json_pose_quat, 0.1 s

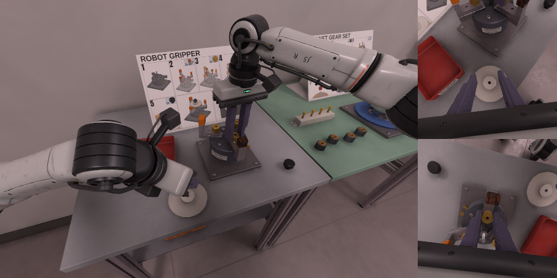R 538 -87 131, 0 0 -100, -35 94 0, 24. L 410 53 100, 45 -23 -86, -46 -89 0, 47. Head -1 43. Camera 153 -2 475, 73 -1 -68, -2 -100 0
{"right": {"position": [0.538, -0.087, 0.131], "rotation": [0.001, -0.179, 0.984, 0.002], "gripper": 0.024}, "left": {"position": [0.410, 0.053, 0.100], "rotation": [0.061, 0.937, -0.230, 0.254], "gripper": 0.047}, "head": [-0.020, 0.751]}

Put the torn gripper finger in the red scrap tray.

{"right": {"position": [0.538, -0.087, 0.142], "gripper": 0.000}, "left": {"gripper": 0.044}, "head": [-0.023, 0.750]}
